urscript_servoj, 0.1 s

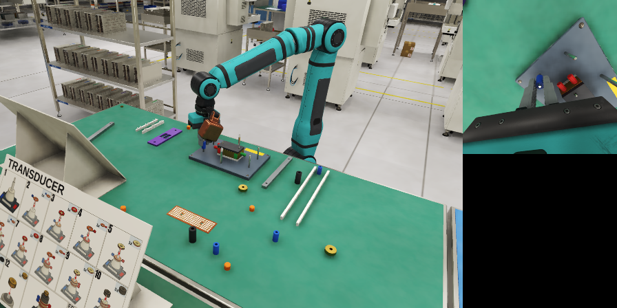R joints 52 -7 118 0 69 -92, 366 -399 859, 0 -1 -100, -63 77 0, 15. Camera 1453 -149 1460, -86 -11 -50, -16 99 6
servoj([0.9146, -0.1260, 2.0581, -0.0044, 1.2025, -1.5999])
rq_move(220)

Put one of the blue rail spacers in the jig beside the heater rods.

servoj([0.9141, -0.1220, 2.0700, -0.0049, 1.1855, -1.5991])
rq_move(255)
